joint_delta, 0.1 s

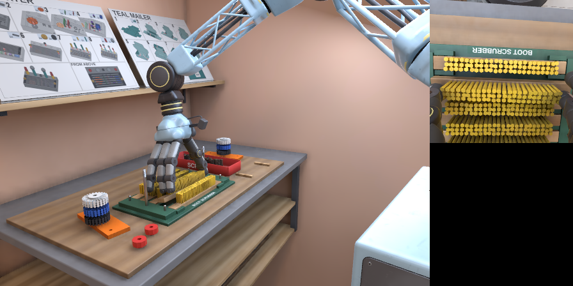R joints 31 50 47 95 -35 65 -72, 711 -1 71, -21 1 -98, -16 99 5, 152, tips 0 -91 176, 30 94 175, 0 88 176, -30 108 169. Torso joints 495. Camera 67 575 376, 66 -72 -24, -74 -67 -2

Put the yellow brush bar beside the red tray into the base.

R493498494501494501507489t500512505i500500500m500482505r500500500
